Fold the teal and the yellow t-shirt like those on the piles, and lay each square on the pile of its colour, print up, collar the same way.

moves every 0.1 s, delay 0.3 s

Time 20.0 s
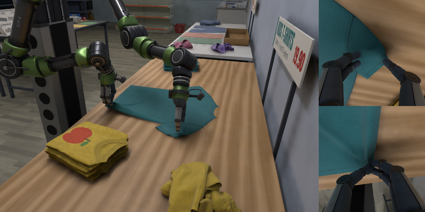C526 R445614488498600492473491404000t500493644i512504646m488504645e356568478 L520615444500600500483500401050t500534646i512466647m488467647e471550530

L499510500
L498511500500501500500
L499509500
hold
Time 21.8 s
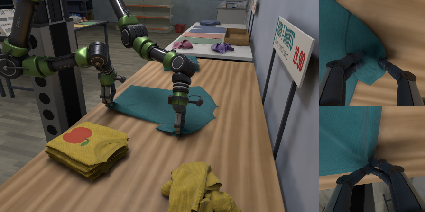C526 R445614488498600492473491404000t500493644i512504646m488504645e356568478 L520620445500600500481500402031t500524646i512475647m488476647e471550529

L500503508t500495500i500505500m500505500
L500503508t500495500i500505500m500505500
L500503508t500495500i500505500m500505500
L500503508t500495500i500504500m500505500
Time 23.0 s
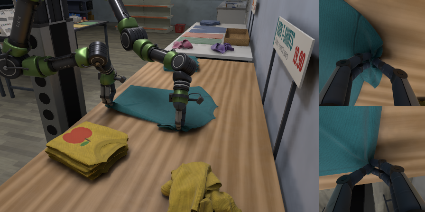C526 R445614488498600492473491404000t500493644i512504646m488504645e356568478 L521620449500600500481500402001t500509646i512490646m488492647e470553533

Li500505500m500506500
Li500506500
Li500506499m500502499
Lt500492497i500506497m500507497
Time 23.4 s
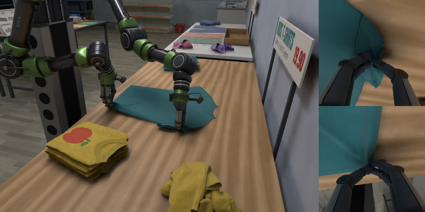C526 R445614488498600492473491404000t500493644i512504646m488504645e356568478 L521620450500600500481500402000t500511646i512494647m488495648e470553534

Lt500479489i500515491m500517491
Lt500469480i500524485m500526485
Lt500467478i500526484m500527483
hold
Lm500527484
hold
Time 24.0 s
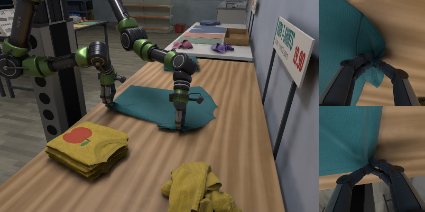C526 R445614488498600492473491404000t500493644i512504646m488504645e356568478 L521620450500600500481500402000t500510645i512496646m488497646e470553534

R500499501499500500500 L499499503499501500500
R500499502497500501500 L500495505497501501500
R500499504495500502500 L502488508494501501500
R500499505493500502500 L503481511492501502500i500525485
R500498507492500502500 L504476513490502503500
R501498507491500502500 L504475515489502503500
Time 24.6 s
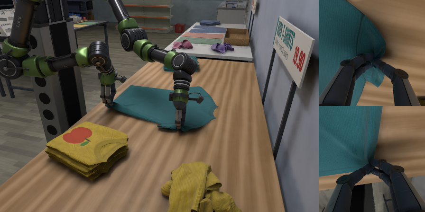C526 R445614488497599489473489404000t500493644i512504646m488504645e357568476 L521619451499600497480497402000t500510645i512496646m488497647e470555535

R501498508491500502500 L505476517489502503500
R501498508491500503500 L505478519489502503500
R501497509490500503500 L506479520488502503500
R501497510490500503500 L506482522488502503500
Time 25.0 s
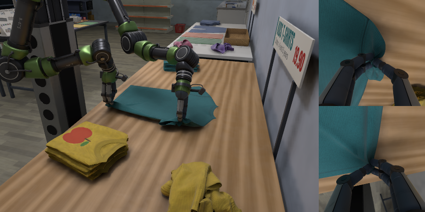C526 R445614489494598480473479406000t500493644i512504646m488504645e360569469 L523612455496599486479485403000t500510645i512496646m488497647e469560542

R502497511489500503500 L507484525487502503500
R502497511489500503500 L507487526487502504500
R502498511489500503500 L507490527487502504500
R502498512489500503500 L507493527487502504500
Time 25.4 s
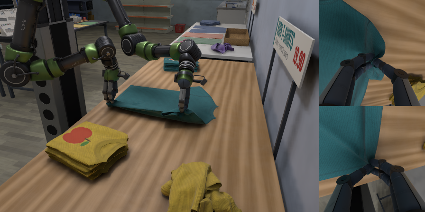C526 R446613492491595469474468409000t500493644i512504646m488504645e367572464 L525605461493596473478472407000t500510645i512496646m488497646e468564550

R502499512488500503500 L507497528487501503500
R502500512488500504500 L507500527486501503500
R502501511488500504500 L507503527486501503500
R502502511488500504500 L507505526486501504500
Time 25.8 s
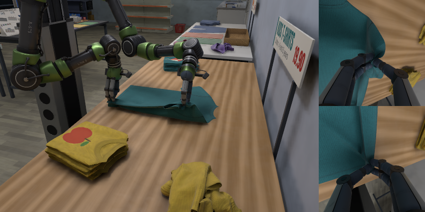C526 R447612495488590457476456414000t500493644i512504646m488504645e376575463 L527603469488590459477457413000t500510645i512496646m488497646e467567557

R502502511487500503500 L506509525486501504500
R502503512487500503500 L506511523487501504500
R502503510489500503500 L505511520488500503500
R502503508491500503500 L504509516491500502500
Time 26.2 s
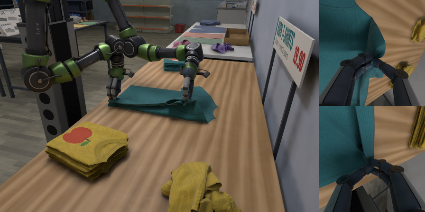C526 R448613498484582445478443421000t500493644i512504646m488504645e385577465 L529604478484582445478443421000t500510645i512496646m488497646e466569563

R501502505 L502506511494500501500
hold
hold
hold
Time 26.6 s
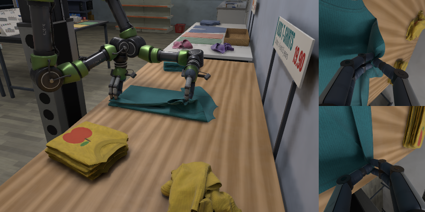C526 R448614501482575436480434428000t500493644i512504646m488504645e391578469 L531607483482575436480434428000t500510645i512496646m488497646e466570567

L499499500
hold
hold
R500500499 L499499499
hold
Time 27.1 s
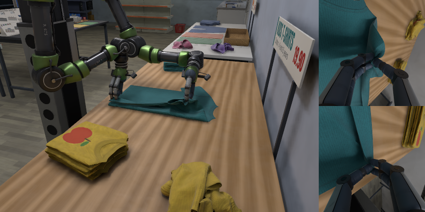C526 R448614501482574436480433428000t500493644i512504646m488504645e392578469 L531607484482574436480433428000t500510645i512496646m488497646e466570567

hold
hold
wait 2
L499500501
R499500501499500500500 L500502502499500500500
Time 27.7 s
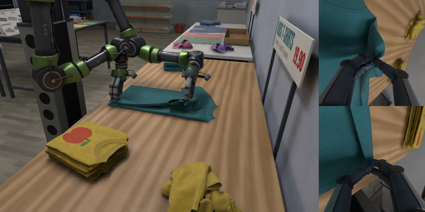C526 R449614501482574436480433428000t500493644i512504646m488504645e391578469 L531607483482575436480433428000t500510645i512496646m488497646e466570567

R499501501 L500505503
R499502502 L501509505498500501500
R500503502 L501512507497500501500
R500503503499500500500 L501514508497500501500
R500504502 L501514509497500501500
R499503502 L501512508
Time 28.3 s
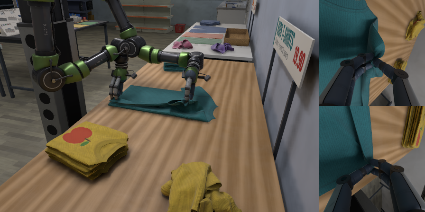C526 R449614501482574435480433429000t500493644i512504646m488504645e392578469 L531609484481574435480432429000t500510645i512496646m488497646e467570567

R499503501 L501509506498500500500
R499501501 L500506503
hold
hold
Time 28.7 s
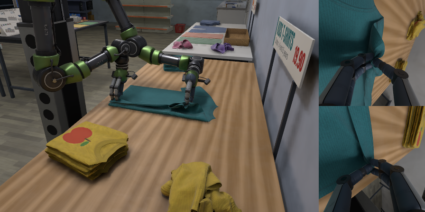C526 R449615502482573435480432429000t500493644i512504646m488504645e392578469 L532614487481571433481430431000t500510645i512496646m488497646e467569568

hold
hold
hold
hold
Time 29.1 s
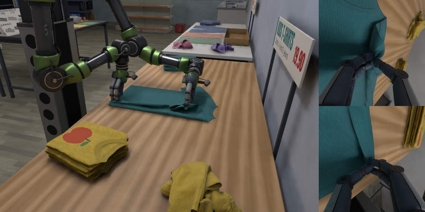C526 R449616502482573435480432429000t500493644i512504646m488504645e392578469 L532615487481571432481429432000t500510645i512496646m488497646e468569568

Rt500528482i500477487m500479488 Lt500470480i500523486m500525485
Rt500514491i500490494m500492495 Lt500483490i500510493m500511493
Rt500492499i500511499m500512500 Lt500505498i500488499m500488499
Rt500479502i500523501m500520502 Lt500518501i500477501m500476500
Rt500476503i500525502m500525502 Lt500522502i500475502m500474501
Rt500483502i500517501m500517501 Lt500516502i500483501m500483501
Rt500494500i500506500m500508500 Lt500506500i500494500m500493500
Lm500499500
Lt500499500
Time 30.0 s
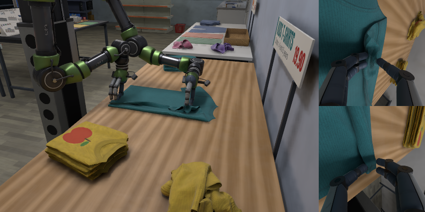C526 R449616502482573435480432429034t500473645i512525647m488524647e392578469 L532615487481571432481429432035t500527645i512475647m488475646e468569568

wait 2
R500499501 L499498501
R500498502501500500500 L500497502
R500497503502500499500 L500497503
R500496503503500499500 L500496503
R500496503504500499500 L500496504
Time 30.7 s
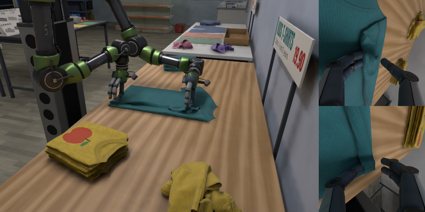C526 R449616502482573435480432429041t500471645i512529647m488528647e392578470 L532615487481571432481429432040t500529645i512472646m488472646e468569568

R500495504505500499500 L500494505
R500493505506500498500 L501493507
R501491507507500497500 L502491508
R502489509509500497500 L502490510
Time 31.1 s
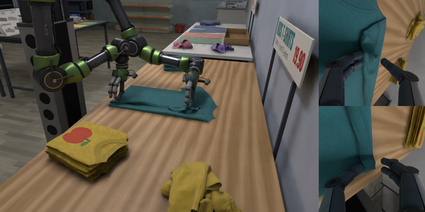C526 R449614503482576438480435427041t500471645i512529647m488528647e392578469 L532614489481571432481429432040t500529645i512472646m488472646e467570569

R503487511511500497500 L502488511
R503485512513500496500 L503486513
R503484513515500496500 L503484514
R503483514515500495500 L504483515
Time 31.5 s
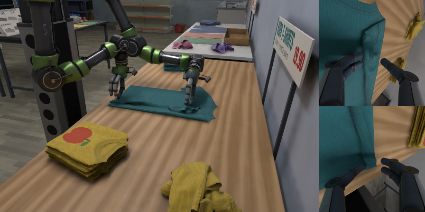C526 R450611506485582445478443421041t500471645i512529647m488528647e391578469 L533611492481571432481429432040t500529645i512472646m488472646e467570570

R503483513515500496500 L503484515
R502485512513500496500 L503485513
R502488510511500497500 L502488511
L501492507
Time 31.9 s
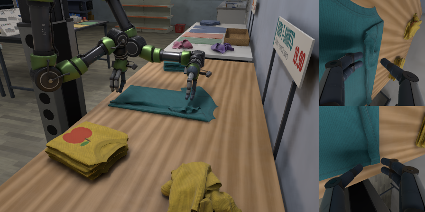C526 R451606511489591460475458412041t500471645i512529647m488528647e389578468 L535606496481571432481429432040t500529645i512472646m488472646e467570572

R500496503
hold
hold
hold
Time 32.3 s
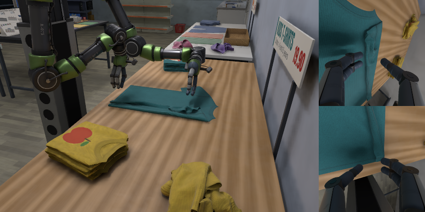C526 R452603513491595469474468409041t500471645i512529647m488528647e388578468 L535603499481571432481429432040t500529645i512472646m488472646e466570573

R500500499502500499500 L498499498503500499500
R500499497504500499500 L497498496507500498500
R501499494507500498500 L495497493512500497500
R502499491508500498500 L494497491516500496500
R502499490509500497500 L493497489518500495500
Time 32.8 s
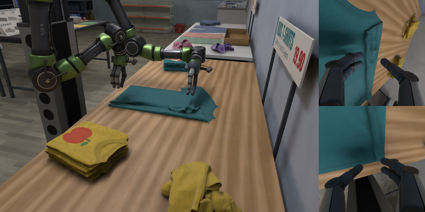C526 R452603513492595471474469408041t500471645i512529647m488528647e387577467 L535603499481573434480431430040t500529645i512472646m488472646e466571572

R503499490510500497500 L493497489520500494500
R502499489510500497500 L493497489520500494500
R503499489510500497500 L493497489520500493500
R503499489510500497500 L493497488519500494500
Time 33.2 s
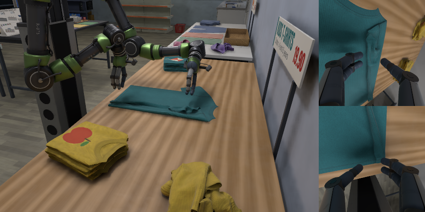C526 R453603511494598480474479406041t500471645i512529647m488528647e382576466 L534603496485585449477447419040t500529645i512472646m488472646e465570570

R504500489510500497500 L493498487520500494500
R504501488510500497500 L493499486520500494500
R505501488510500496500 L493500486520500494500
R505501487510500496500 L492500485520500494500
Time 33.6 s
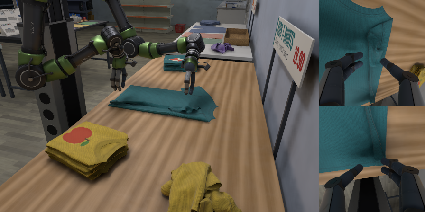C526 R455603507497600492473491404041t500471645i512529647m488528647e375575468 L532602492491595469474468409040t500529645i512472646m488472646e466570565

R505502487511500496500 L492500485519500494500
R507503485511500496500 L491502483520500494500
R507504484512501496500 L491504482520500494500
R508505483512500496500 L490505480520500494500
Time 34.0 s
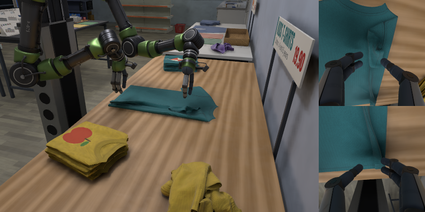C526 R457603503501600504473504404041t500471645i512529647m488528647e370574472 L530603488497600492473491404040t500529645i512472646m488472646e467567558

R509507482512500496500 L490506479520500494500
R511509481513500496500 L489509478519500494500
R512512481513500496500 L489512479519500494500
R513518487512500497500 L491518484516500495500
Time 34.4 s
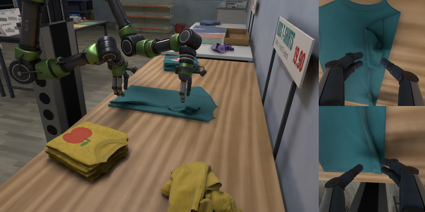C526 R460605498505598518473518405041t500471645i512529647m488528647e368573480 L527604482504599515473515405040t500529645i512472646m488472646e468563548

R512524495509500498500 L494523491512500496500
R509523504 L498523500507500497500
R504519509502500499500 L500519505
R501511510 L501511509
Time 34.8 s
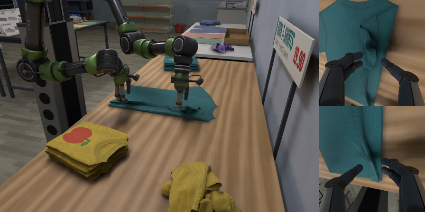C526 R464610493509595531474532409041t500471645i512529647m488528647e373574485 L525610477509594534474535410040t500529645i512472646m488472647e468558539

R499506510 L502506510
R498502511 L502503512
R496500512 L503502513
R496500513 L504501515
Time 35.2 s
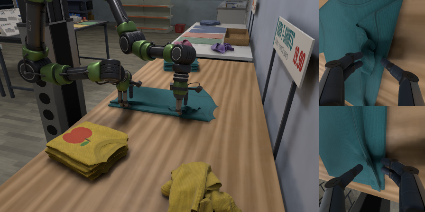C526 R465615496509594533474534410041t500471645i512529647m488528647e372574484 L525615479510593536475538411040t500529645i512472646m488472646e467559540

R495499514 L504500516
R495499514 L504500517
R494499514 L504499517
R493499513 L504498516
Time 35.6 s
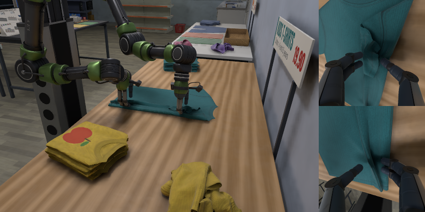C526 R464616500509594533474534410041t500471645i512529647m488528647e370574483 L526616483510593536475537411040t500529645i512472646m488472647e467561542

R493499513 L504498516
R492498513 L504497516
R491498513 L504497516
R490498513 L504496516
